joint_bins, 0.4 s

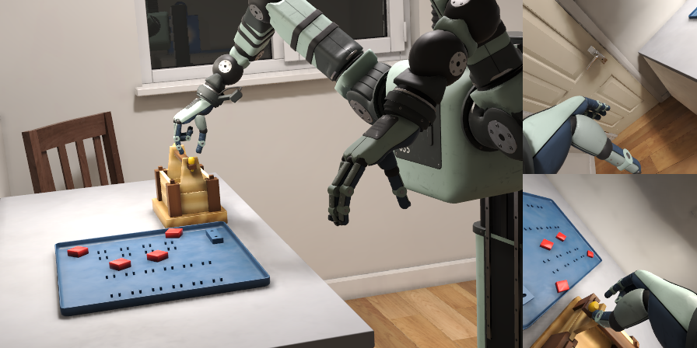R joints 145 31 -81 95 -69 -9 -29, 343 -595 184, 6 2 -100, 99 -15 6, 15, tips 13 20 105, 13 59 105, 6 36 62, -8 34 55. L joints 156 -13 -59 120 -56 -13 -13, 437 351 266, 0 0 -100, -100 0 0, 81, tips 13 10 103, 18 -89 104, 3 -89 105, -11 -90 102. Torso joints 682. Base. Camera 974 1257 554, -39 -90 -22, -91 41 -7

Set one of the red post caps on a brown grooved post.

130 126 127 128 127 126 130 48 128 128 128 128 128 128 128 128 128 128 128 128 128 128 128 128 128 128 128 255 128 128 128 128 128 128 128 128 128 128 128 128 128 128 128 128
